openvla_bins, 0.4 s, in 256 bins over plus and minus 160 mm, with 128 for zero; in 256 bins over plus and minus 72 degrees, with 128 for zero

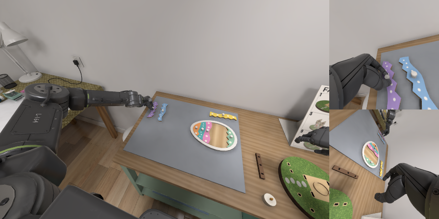R 473 121 406, 27 39 88, -73 -52 45, 25, tips 13 13 104, 13 65 105, 5 37 62, -8 34 55, -18 33 50. L -76 -15 771, 41 61 67, 1 73 -68, 5, tips 13 -25 104, 13 -47 105, 5 -37 60, -8 -34 54, -18 -33 49. Base. Camera 562, 0 -71 -71

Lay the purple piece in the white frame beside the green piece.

128 128 128 128 128 128 78 128 128 128 128 128 128 128 128 128 128 128 128 128 128 128 128 119 119 128 128 128 2 128 128 128 128 128 128 128 128 128 128 128 128 128 128 128 128 128 128
